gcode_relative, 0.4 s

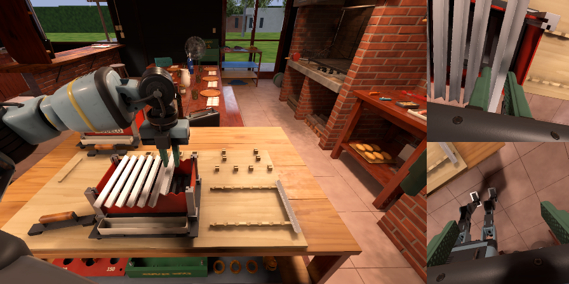R 350 -253 334, 0 0 -100, 0 -100 0, 110. L 428 246 202, 1 0 -100, 30 -95 1, 19. Base. Head 17 34. Camera 104 26 525, 79 24 -56, 29 -96 0

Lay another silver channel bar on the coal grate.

T2 G91 G1 X-2.5 Y9.7 Z-36.5 A0.0 B0.0 C0.0 S0.1
